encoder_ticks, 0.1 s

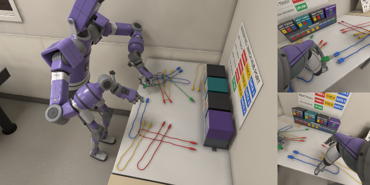R joints 48 59 -20 132 -123 75 -128, 447 -181 183, 1 34 -94, 100 6 4, 72, tips 15 -12 123, 15 105 124, 6 43 74, -10 40 66. L joints 83 53 -88 128 28 -61 91, 437 73 62, -1 -32 -95, -100 4 -1, 4, tips 18 -33 107, 19 -60 109, 6 -44 63, -11 -42 56. Torso joints 466. Base. Camera 785 -951 1041, -26 67 -69, 94 34 -3
2594,2719,1816,3548,652,2900,596,72,15,-12,123,15,105,124,6,43,74,-10,40,66,2993,2649,1047,3500,2363,1359,3081,4,18,-33,107,19,-60,109,6,-44,63,-11,-42,56,466,0,0,2048

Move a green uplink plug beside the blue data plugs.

2596,2718,1815,3547,652,2901,596,72,15,-12,123,16,106,124,6,43,75,-10,40,66,2973,2673,1014,3482,2358,1466,3006,0,20,-56,92,23,-38,93,6,-44,63,-11,-42,56,466,0,0,2048
